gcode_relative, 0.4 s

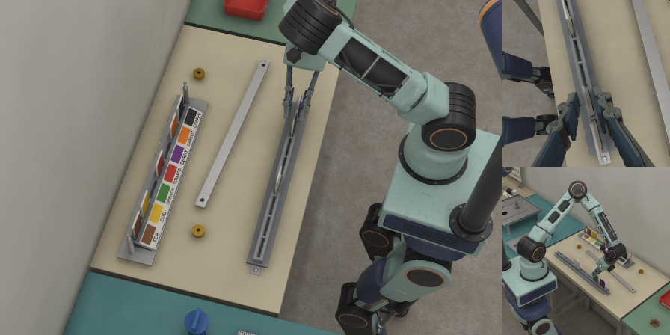R 364 -93 944, -5 50 -86, 100 9 0, 23. Base. Camera 122 1053 2585, 15 -50 -85, -94 -33 3

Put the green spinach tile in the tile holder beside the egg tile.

G91 G1 X-0.9 Y-0.4 Z-18.8
